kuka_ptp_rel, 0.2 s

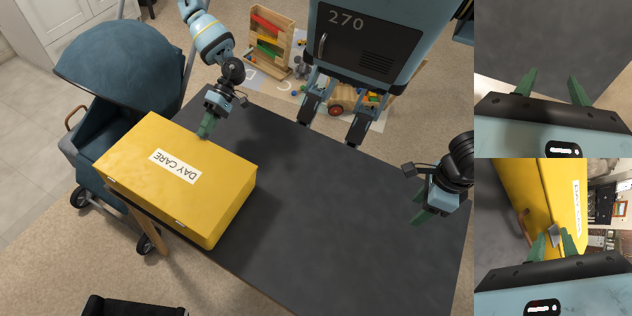R joints 64 66 -93 125 -19 -61 11, 452 -293 106, 85 1 -53, 53 -1 85, 30. L joints 112 63 -116 122 -107 67 -23, 405 303 151, 9 0 -100, -99 -9 -9, 60. Torso joints 459. Base. Camera 888 90 806, -48 -30 -82, -52 85 0

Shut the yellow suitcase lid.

R: PTP_REL {A1 -0.66, A2 0.72, A3 -0.20, A4 1.57, A5 -0.30, A6 -1.02, A7 -0.27}
R: GRIP(36.3)
